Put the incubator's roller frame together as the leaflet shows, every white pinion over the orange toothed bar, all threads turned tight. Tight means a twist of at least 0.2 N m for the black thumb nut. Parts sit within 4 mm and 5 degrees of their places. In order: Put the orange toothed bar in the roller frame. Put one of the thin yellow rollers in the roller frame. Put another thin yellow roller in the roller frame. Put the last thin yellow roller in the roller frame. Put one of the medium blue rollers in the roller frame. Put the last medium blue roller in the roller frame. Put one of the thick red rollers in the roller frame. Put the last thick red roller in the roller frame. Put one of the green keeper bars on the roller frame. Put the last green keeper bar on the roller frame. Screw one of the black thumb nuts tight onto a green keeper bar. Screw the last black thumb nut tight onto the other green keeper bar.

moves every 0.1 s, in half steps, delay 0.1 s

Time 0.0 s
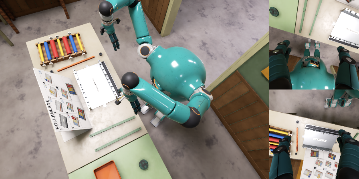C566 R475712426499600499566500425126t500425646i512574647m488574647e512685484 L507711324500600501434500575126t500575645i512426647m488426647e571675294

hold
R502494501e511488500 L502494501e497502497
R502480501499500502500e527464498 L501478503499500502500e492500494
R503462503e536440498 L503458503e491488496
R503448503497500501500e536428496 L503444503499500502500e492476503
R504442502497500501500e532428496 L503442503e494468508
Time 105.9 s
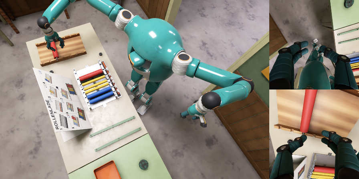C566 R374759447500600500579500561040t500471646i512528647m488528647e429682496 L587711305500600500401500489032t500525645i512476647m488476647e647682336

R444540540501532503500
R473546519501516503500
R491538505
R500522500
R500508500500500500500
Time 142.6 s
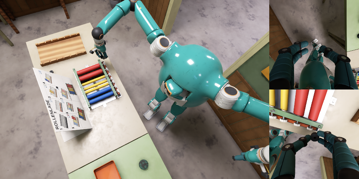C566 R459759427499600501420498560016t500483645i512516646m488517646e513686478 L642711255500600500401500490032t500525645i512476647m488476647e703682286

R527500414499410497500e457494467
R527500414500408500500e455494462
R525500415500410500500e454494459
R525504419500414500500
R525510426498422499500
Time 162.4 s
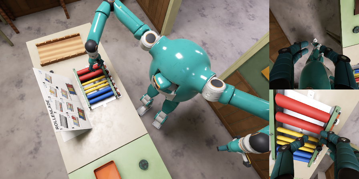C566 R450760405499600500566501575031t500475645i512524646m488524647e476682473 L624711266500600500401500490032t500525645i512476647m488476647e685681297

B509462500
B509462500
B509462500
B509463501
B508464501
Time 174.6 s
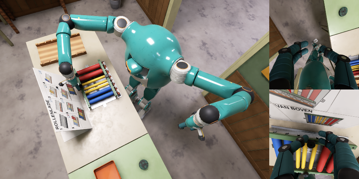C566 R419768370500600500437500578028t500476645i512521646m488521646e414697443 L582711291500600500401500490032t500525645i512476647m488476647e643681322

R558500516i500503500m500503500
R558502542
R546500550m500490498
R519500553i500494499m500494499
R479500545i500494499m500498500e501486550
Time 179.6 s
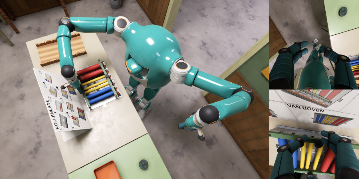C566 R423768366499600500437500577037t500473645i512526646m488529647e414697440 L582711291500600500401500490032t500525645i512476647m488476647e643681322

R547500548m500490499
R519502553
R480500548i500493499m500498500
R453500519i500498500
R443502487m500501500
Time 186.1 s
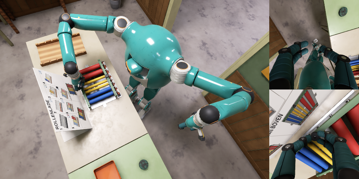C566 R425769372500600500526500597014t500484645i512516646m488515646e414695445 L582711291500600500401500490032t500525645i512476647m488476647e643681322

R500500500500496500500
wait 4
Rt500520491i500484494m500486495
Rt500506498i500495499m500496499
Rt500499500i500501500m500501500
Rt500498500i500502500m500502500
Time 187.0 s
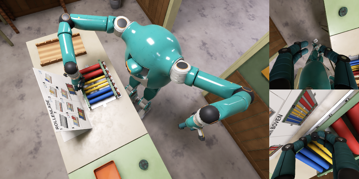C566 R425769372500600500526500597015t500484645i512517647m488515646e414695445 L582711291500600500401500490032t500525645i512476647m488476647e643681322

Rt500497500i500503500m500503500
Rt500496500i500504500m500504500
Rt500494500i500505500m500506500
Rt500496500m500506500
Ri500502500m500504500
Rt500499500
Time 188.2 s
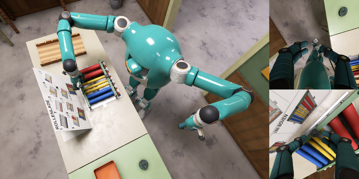C566 R426761372500600500526500597046t500467646i512531647m488531646e414693446 L582711291500600500401500490032t500525645i512476647m488476647e643681322

R530406532
R534416538i500502500
R527436533
R519460523e508476518
R509482510
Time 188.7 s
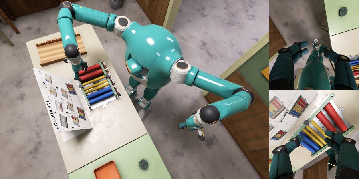C566 R433740381499600499526501597059t500461645i512537647m488537646e416683454 L582711291500600500401500490032t500525645i512476647m488476647e643681322

hold
hold
R500500500
hold
hold
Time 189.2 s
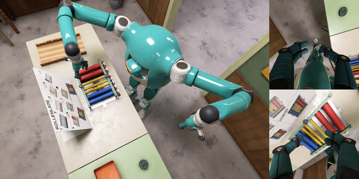C566 R434738381500600500526500597059t500461645i512537647m488537646e417682455 L582711291500600500401500490032t500525645i512476647m488476647e643681322

hold
hold
hold
hold
hold
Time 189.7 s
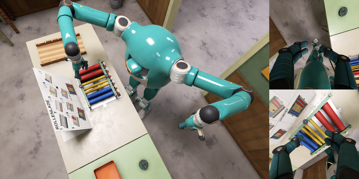C566 R434738381500600500526500597059t500461645i512537647m488537646e417682455 L582711291500600500401500490032t500525645i512476647m488476647e643681322

done
